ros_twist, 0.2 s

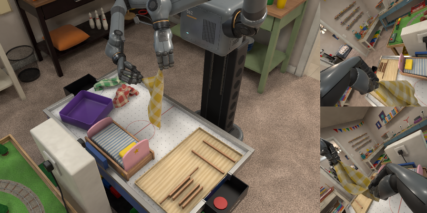R 472 -67 259, -34 89 -29, 94 35 -1, 0, tips 15 43 123, 24 48 124, 6 50 126, -13 47 121. L 480 92 400, -6 4 -100, -63 -78 1, 0, tips 16 -38 124, 24 -50 125, 6 -47 125, -13 -47 121. Base. Camera 1134 753 1070, -50 -52 -69, -70 72 -4

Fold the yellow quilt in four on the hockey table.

right_twist: {linear: {x: -0.020, y: -0.032, z: 0.040}, angular: {x: -0.41, y: -0.20, z: 0.15}}
right_gripper: {position: 0.000}
right_thumb: {thumb_x: 0.000, thumb_y: 0.000, thumb_z: 0.000}
right_index: {index_x: 0.000, index_y: 0.000, index_z: 0.000}
right_middle: {middle_x: 0.000, middle_y: 0.000, middle_z: 0.000}
right_ring: {ring_x: 0.000, ring_y: 0.000, ring_z: 0.000}
left_twist: {linear: {x: -0.033, y: 0.032, z: -0.065}, angular: {x: -0.34, y: 0.08, z: 0.50}}
left_gripper: {position: 0.000}
left_thumb: {thumb_x: 0.000, thumb_y: 0.000, thumb_z: 0.000}
left_index: {index_x: 0.000, index_y: 0.000, index_z: 0.000}
left_middle: {middle_x: 0.000, middle_y: 0.000, middle_z: 0.000}
left_ring: {ring_x: 0.000, ring_y: 0.000, ring_z: 0.000}
cmd_vel: {linear: {x: 0.000, y: 0.000}, angular: {z: 0.00}}
